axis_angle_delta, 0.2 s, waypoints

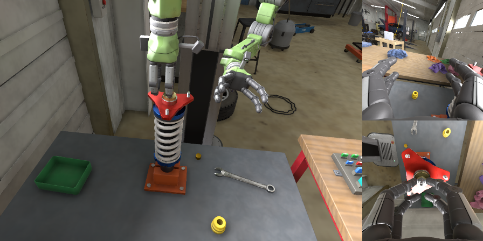R 591 -85 407, 0 0 -100, 100 9 0, 16, tips 19 -17 147, 18 14 147, -18 11 146, -18 -13 146. L 532 129 371, 100 8 -1, 8 -98 17, 109, tips 18 62 146, 18 -62 146, -18 -62 147, -18 62 147. Base. Camera 1073 21 726, -75 -8 -65, -16 98 6

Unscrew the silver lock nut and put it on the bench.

right position: 0.1 0.0 0.0; rotation: -0.01 0.02 1.00 3.5; gripper: 0.0; thumb: 0.0 1.7 -0.7; index: 0.0 -2.3 -1.2; middle: 0.0 -2.0 -1.0; ring: 0.0 1.9 -1.0
left position: 0.0 0.0 0.0; gripper: 10.9; thumb: 0.0 0.0 0.0; index: 0.0 -0.1 0.0; middle: 0.0 0.0 0.0; ring: 0.0 0.0 0.0
base: 0.0 0.0 0.0
